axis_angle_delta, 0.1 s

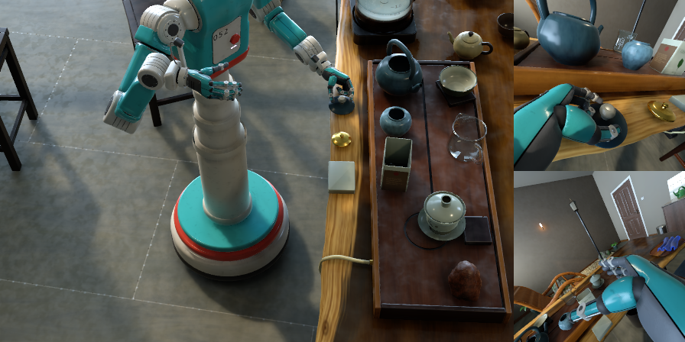R 331 -177 361, 34 94 -11, 94 -33 8, 63, tips 10 -8 81, 14 69 82, 3 70 83, -8 70 80, -19 69 68. L 315 179 26, 69 -58 -42, -64 -77 0, 23, tips 10 -8 82, 10 -54 83, 4 -29 49, -7 -27 44, -14 -26 40. Camera 1286 -874 1507, -49 39 -78, 66 75 -4

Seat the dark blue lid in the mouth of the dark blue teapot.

right position: 0.0 0.0 0.0; rotation: 0.14 -0.92 0.35 0.1
left position: 0.2 -0.1 -0.2; rotation: 0.05 0.98 0.20 0.1; gripper: 2.4; thumb: 0.1 0.0 0.0; index: 0.0 0.0 0.0; middle: 0.0 0.0 0.0; little: 0.0 0.0 0.0
